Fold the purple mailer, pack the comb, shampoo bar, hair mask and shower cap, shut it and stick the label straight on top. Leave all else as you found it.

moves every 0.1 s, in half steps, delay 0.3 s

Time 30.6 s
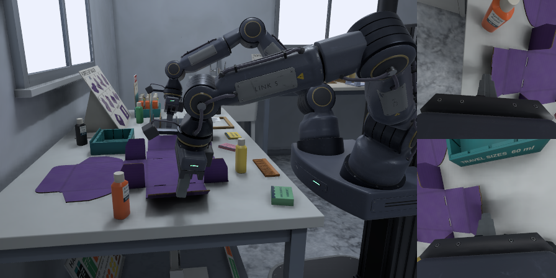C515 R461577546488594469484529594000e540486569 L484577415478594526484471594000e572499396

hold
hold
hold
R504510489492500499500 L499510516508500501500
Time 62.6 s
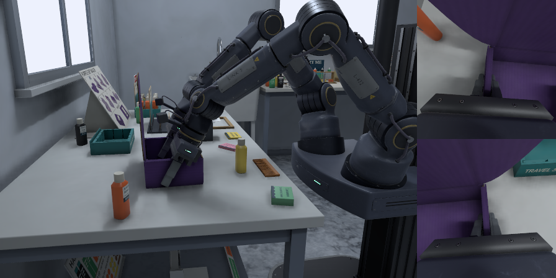C515 R460584506450586491482500598013e545482530 L470584451452587492481499598012e557489429

hold
L498492500
hold
hold
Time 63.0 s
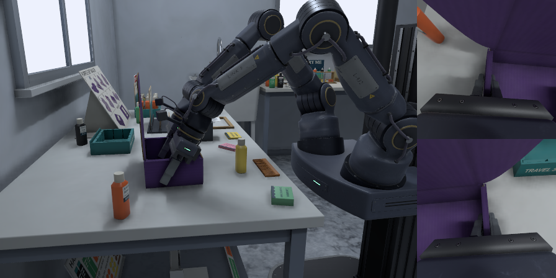C515 R460584506451586491482500598013e546482530 L469582450450586491481500598013e558488430

hold
L500498500
L500504500
L500510498
L500516498
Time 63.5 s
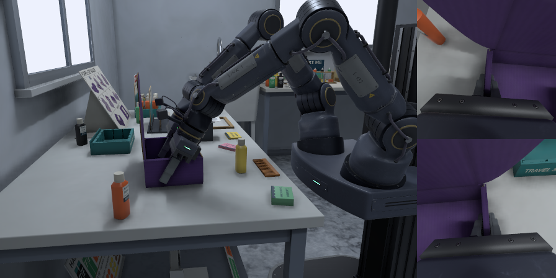C515 R460584506450586491482500598013e546482530 L469582450450586490481501598008e558487430

L500520498500498502510
L500520498500498502504
hold
L500518498
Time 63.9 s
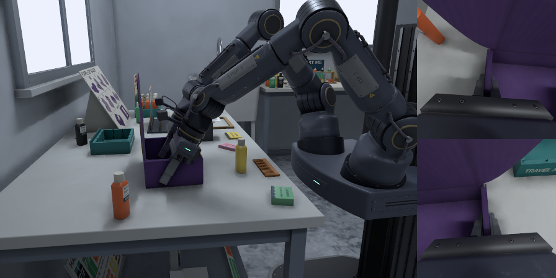C515 R460584506450586491482500598013e545482530 L469583450450586490481500598008e558487430

hold
hold
hold
L500520500
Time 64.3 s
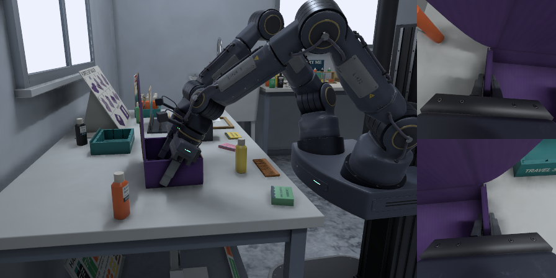C515 R460584506450586491482500598013e545482530 L469583450450586490481500598012e557488430

L500526500
L500532498
L500536498
hold
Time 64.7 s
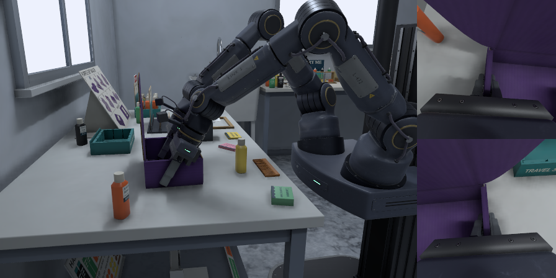C515 R460584506450586491482500598013e545482530 L469584451450586491481500598012e557488430

L498534498497500504500
hold
hold
R498506500500500502517 L497528495497500508517
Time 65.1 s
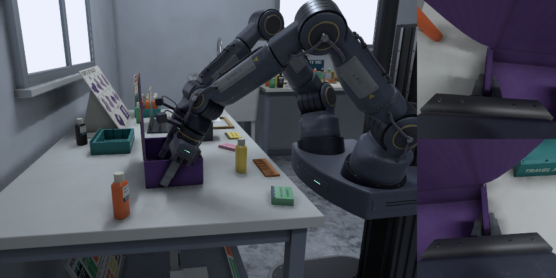C515 R460584506450586491482500598013e545482530 L470584451451587491481499598012e557489430

R498500500 L497522495
R496484499499498504500 L497514495
R496462499 L499504496
R506434501 L500486498
